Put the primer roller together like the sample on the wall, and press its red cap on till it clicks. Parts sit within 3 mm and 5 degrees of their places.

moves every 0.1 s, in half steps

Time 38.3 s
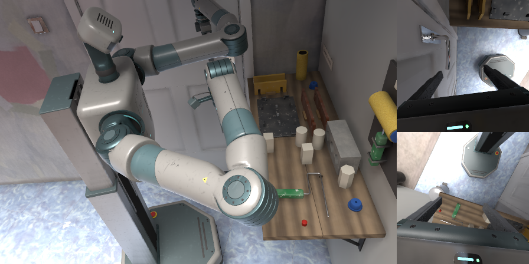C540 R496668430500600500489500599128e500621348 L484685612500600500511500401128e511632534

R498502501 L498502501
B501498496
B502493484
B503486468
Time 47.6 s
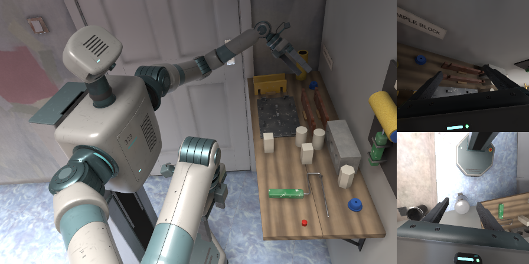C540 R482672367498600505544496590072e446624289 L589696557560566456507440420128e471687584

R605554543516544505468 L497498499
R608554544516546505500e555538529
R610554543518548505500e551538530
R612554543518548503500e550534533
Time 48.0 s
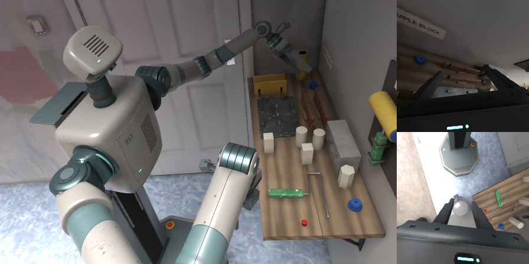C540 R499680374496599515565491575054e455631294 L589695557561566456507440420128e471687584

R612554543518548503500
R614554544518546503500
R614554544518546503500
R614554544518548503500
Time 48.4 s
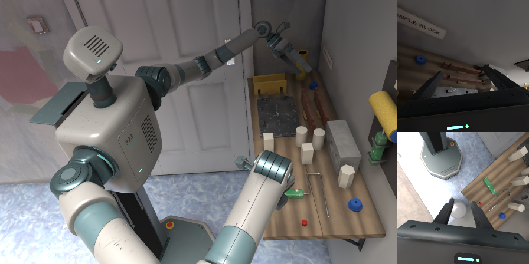C540 R518689381498597525583487555054e464637299 L589695557561566456507440420128e471687584

R614554544518548503500
R614554544518548505500
R614552544518548505500
R614552544518548505500
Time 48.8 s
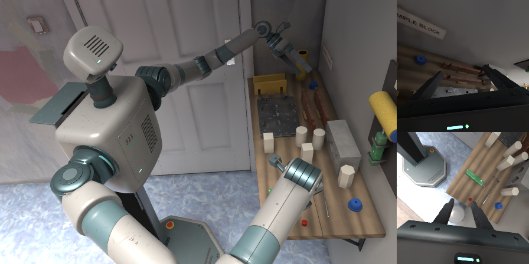C540 R536697388503594534594486530054e472644307 L589695557561566456507440420128e471687584

R616552542518548503500
R616552542518548503500
R616552542518548503500
R616550543518548503500
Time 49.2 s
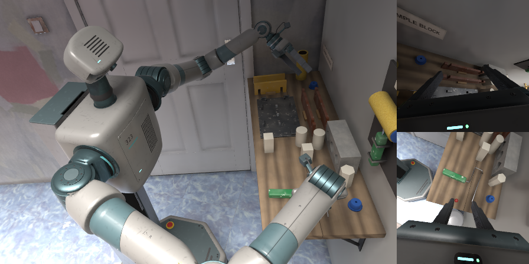C540 R555706395510591541599488503054e479651316 L589695557561566456507440420128e471687584

R616550543518548503500
R618550543518548503500
R617550541518548503500
R617552541518548503500
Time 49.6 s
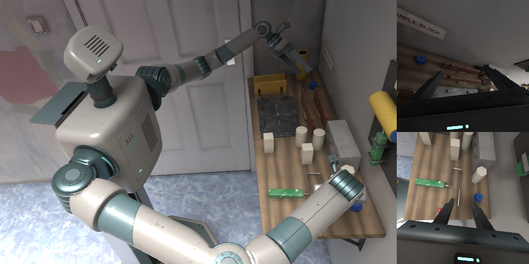C540 R572713401517587546598491480054e486658328 L589695557561566456507440420128e471687584

R617550539518548503500
R615550540518546503500
R603544535516542503500
R585538530513536502500
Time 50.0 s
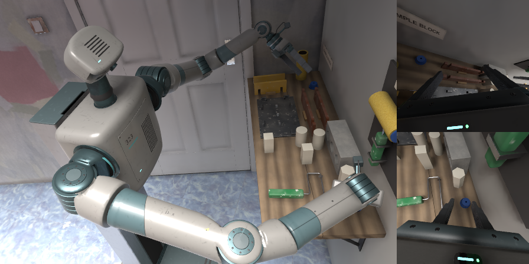C540 R592722408527583549589499454054e493663344 L589695557560566456507440420128e471687584

R556524518509526501500
R530512508
hold
hold
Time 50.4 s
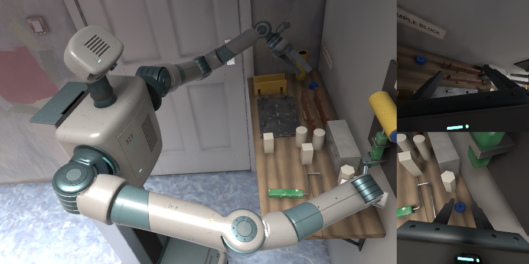C540 R598724410531582549584501446054e495664352 L589695557561566456507440420128e471687584

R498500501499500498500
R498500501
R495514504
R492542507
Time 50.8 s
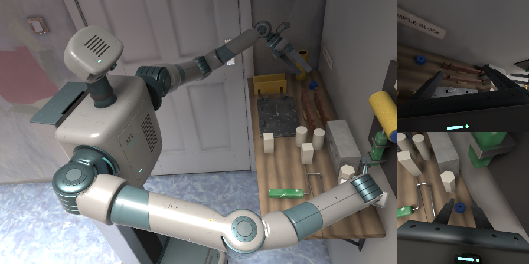C540 R598725410531582549584500446054e495664352 L589695557560566456507440420128e471687584

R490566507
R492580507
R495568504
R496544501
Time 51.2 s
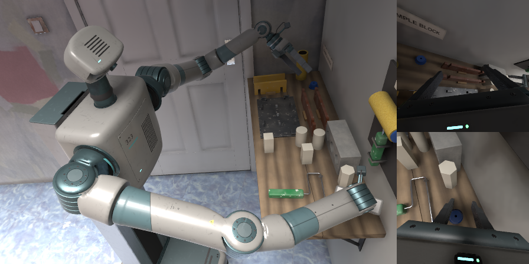C540 R597735412531582549585500447054e495670355 L589695557560566456507440420128e471687584

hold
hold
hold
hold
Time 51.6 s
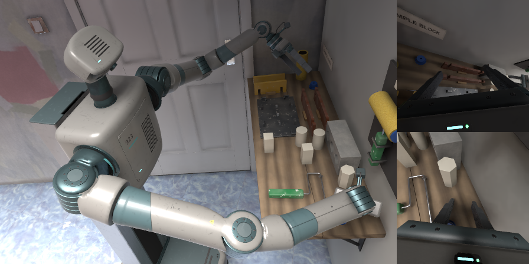C540 R597738411531582549584500446054e495671356 L589695557561566456507440420128e471687584

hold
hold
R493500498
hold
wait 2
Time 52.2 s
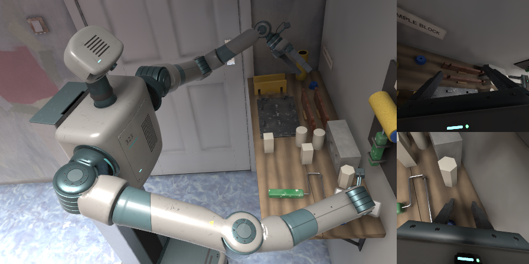C540 R597738411531582549584500446054e494671355 L589695557560566456507440420128e471687584

hold
R495466497500502500500
R490436495497506503500
R481440485492516509500
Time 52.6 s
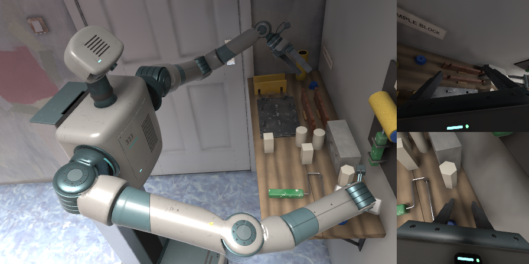C540 R596732411531582547583500445054e494669353 L589695557560566456507440420128e471687584

R466472479488526514500
R458514473483534520500
R456532472481538520500
R457534469480540523500
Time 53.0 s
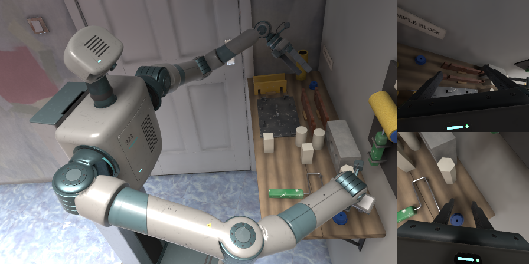C540 R590733407530589534572502430054e494664347 L589695557560566456507440420128e471687584

R457520469480540523500 L497500499
R459498469480540523500
R459484471480540523500
R462482472482540522500
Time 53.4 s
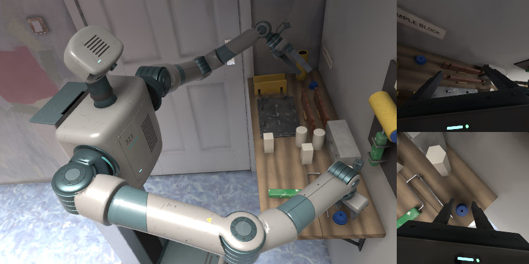C540 R584733402524595518554502416054e495660347 L589695557560566456507440420128e471687584

R464492473483538520500
R473522479486528515500
R481546487490516509500
R489548493495508506500
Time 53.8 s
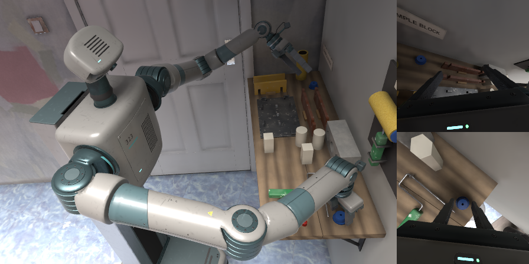C540 R580737399518598508541500409054e496658349 L589695557560566456507440420128e471687584

hold
hold
hold
hold
hold
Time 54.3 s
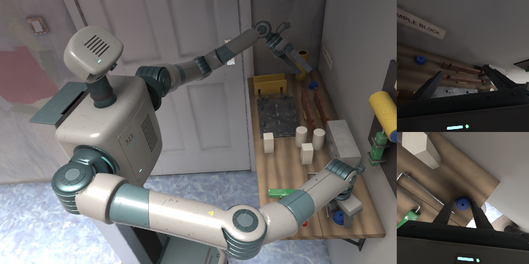C540 R580739399517598507540500408054e496659351 L589695557561566456507440420128e471687584

R497500499500500500477
hold
hold
hold
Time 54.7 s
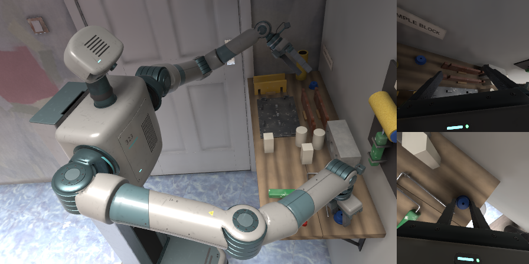C540 R580739399517598507540500408043e496659351 L589695557560566456507440420128e471687584

R497482503502500499500 L495498485495500504460
R496448508506500498500 L493496458487502510460
R498508501500500500500 L498500501502500499460
L500502515505500496479
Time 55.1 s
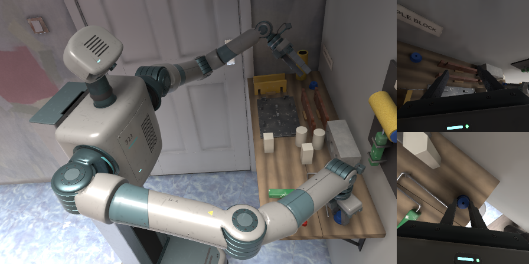C540 R580738399517598507540500408035e496659351 L589695554559566453509437422083e472687584

hold
hold
R497502499
R497500499 L494500495500500500500
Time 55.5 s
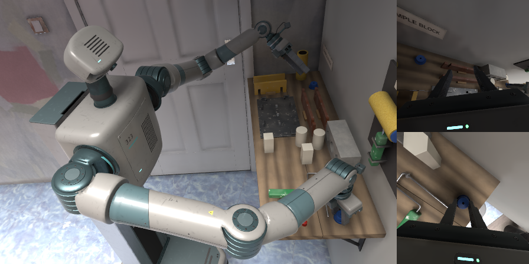C540 R580738399517598507540500408035e496659351 L589695557560566455507440421066e471687584

R497490499 L482504474492502507500
R497480499 L466508452479506515500
R495468497 L451510429469508522500
R489460499 L443512417464510526500
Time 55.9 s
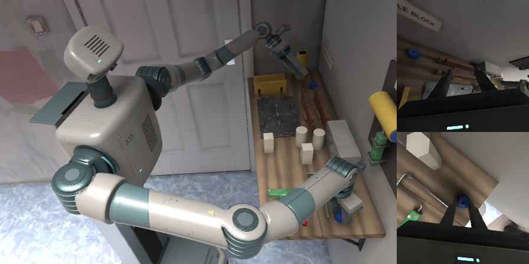C540 R580736399517598507540500408035e496658350 L586696551555566448510434426066e471689584

R478448505502500499500 L437512411461512529500
R469440514506500498500 L435510407459514530500
R461442537517500495500 L435510407460514531500
R456452560529500491500 L434510408460514531500
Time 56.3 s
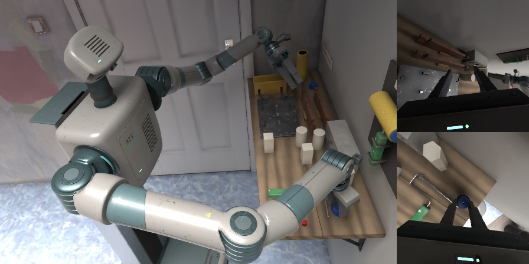C540 R576727402518598510540502408035e495653345 L576698537541560431517421441066e471694581

R455464583541500489500 L434510408460514531500
R454470596546502488500 L435510407459514530500
R454470600548502485500 L436508409457512530500
R454470602548502485500 L436506409457512530500
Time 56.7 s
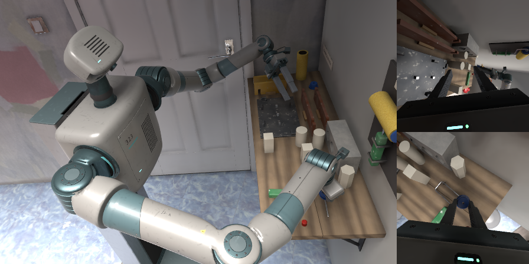C540 R570722416525592531540519410035e491658336 L566700522526549417528413458066e469701577

R452470603548500485500 L437506411460512531500
R454470600550500485500 L437506411460514531500
R452470601550500485500 L437506413459514530500
R454468600550502485500 L437506413459514530500
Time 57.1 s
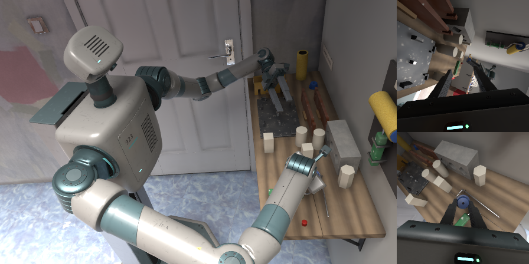C540 R563717432533578553542539418035e486667331 L556701508513532406541412476066e467709570

R452468601550502485500 L437506413459512530500
R453466598550502485500 L438504415459512530500
R452466596550500485500 L445504423462512526500
R452464596548500485500 L453502437467510523500
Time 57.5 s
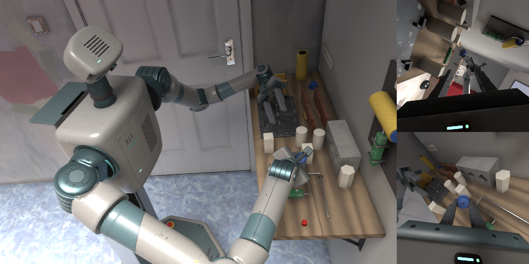C540 R556712449539558571545556430035e481680331 L547702494503511401554416492066e463719562

R452464596547502483500e465596530 L468502458
R451464597547502483500 L483502478490504507500
R450464595549502483500 L491500492
R451464593548502485500
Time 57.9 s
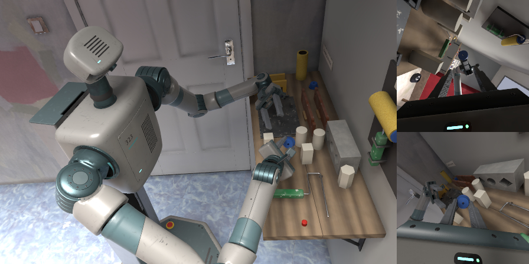C540 R548706464544534583550567446035e475697337 L543702489500502400559420498066e461723558

R456468581544502486500
R464474568536502489500 L497500499500500500500
R476482543525500492500
hold
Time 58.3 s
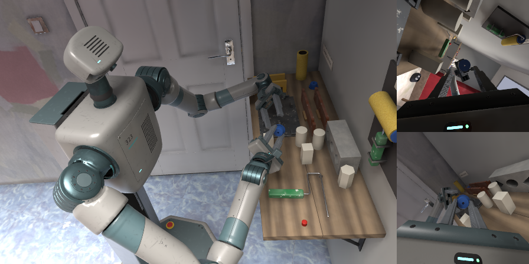C540 R543701476546513588554574460035e467712347 L543702489499502400559420498066e461723558

R494496506506500498500
hold
hold
hold
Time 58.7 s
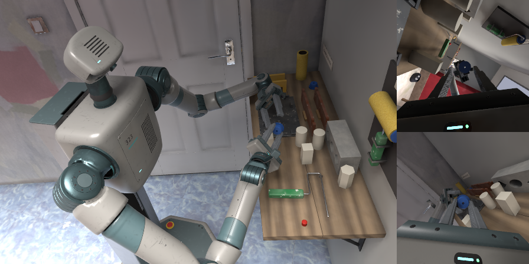C540 R542701477546511588555575462035e467713348 L543702489499502400560420498066e461723558

hold
hold
R498502501 L497502499
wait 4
L501498483502502508500
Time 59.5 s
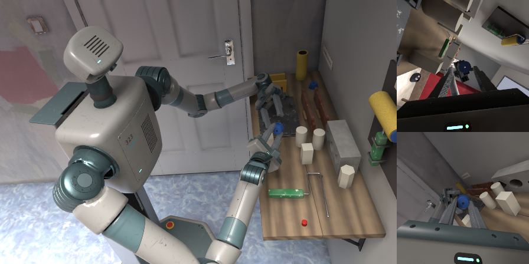C540 R542701477546511588555575462035e467713348 L543702489499502400559420498066e461723558

L504494465504504513500
L507492454505504515500
L504494451504504511500
L500498454
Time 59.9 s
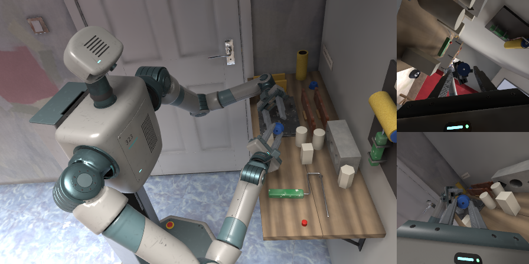C540 R542701477546511588555575462035e467713348 L544701483497504400565424495066e464722558

L498500459
L497500470
hold
hold
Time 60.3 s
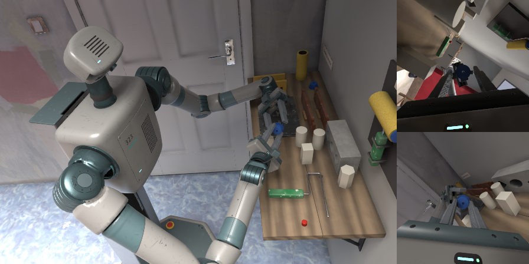C540 R542701477546511588555575462035e467713348 L544701478497504400566425495066e465723556

hold
L497500499500500500474
hold
hold
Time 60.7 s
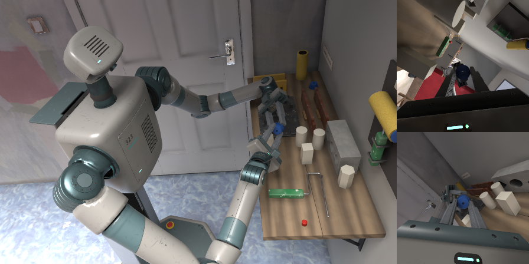C540 R542701478546511588555575462035e467713348 L544701478497504400566425495045e465723556

hold
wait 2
R497500499499500498519
hold
hold
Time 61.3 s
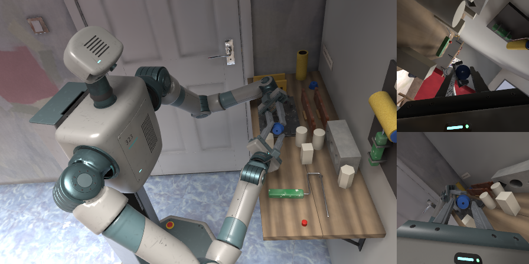C540 R542701477546511588555574462054e467713348 L544701478497504400566425495045e465723556

hold
R494500481498502501500 L503504516504500499500
R486498450493502504500e489488459 L517508547510500497500
R487504431485506511500e490482447 L529508579519498494500
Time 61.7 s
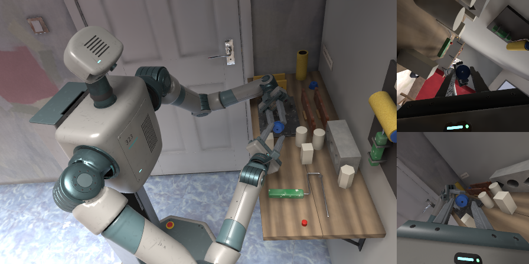C540 R542701475547512588554574461054e466713346 L545702480497506400566425493045e466722557

R496514428476510518500e500474454 L540504601531498491500
R506526437467512523500 L545500612540498488500
R514534443462514525500 L549496617546498486500
R515538447460516525500 L551496618548498485500
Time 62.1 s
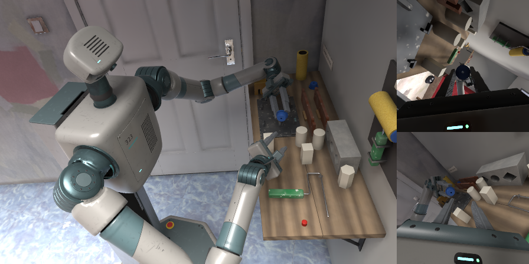C540 R542704465549531581543572446054e467709340 L552702497498524403561424480045e472710568

R514538445460516527500 L549496619548498485500
R514536445460516527500 L550494621548498485500
R514534443460516527500e552432500 L551494622548498485500
R512536444458516528500 L551494622550498485500
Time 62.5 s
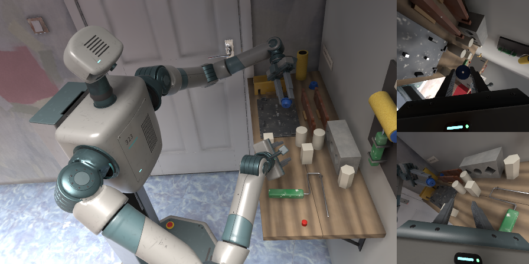C540 R545711455549557566526562426054e473701340 L562701519503551414554427458045e478694577

R512536444458516528500 L551494622550498485500
R511536442458514528500 L551492624550498485500
R511534442460514527500 L551490624548496485500
R511532442460516527500 L552490626548496485500
